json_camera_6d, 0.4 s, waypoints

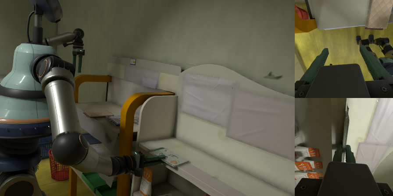R 62 259 943, 87 1 49, 12 -98 -18, 8. L -458 -182 1446, -11 98 18, 62 21 -75, 80. Camera 1321, 11 -98 -18
{"right": {"position": [0.062, 0.259, 0.943], "rotation": [-0.479, -0.215, 0.851, 0.117, -0.976, -0.181], "gripper": 0.008}, "left": {"position": [-0.458, -0.182, 1.446], "rotation": [0.776, -0.027, 0.631, 0.621, 0.212, -0.755], "gripper": 0.080}}

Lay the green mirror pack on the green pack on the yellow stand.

{"right": {"position": [0.061, 0.255, 0.941], "rotation": [-0.478, -0.216, 0.851, 0.117, -0.976, -0.182], "gripper": 0.005}, "left": {"position": [-0.458, -0.182, 1.446], "rotation": [0.776, -0.027, 0.631, 0.621, 0.212, -0.755], "gripper": 0.080}}
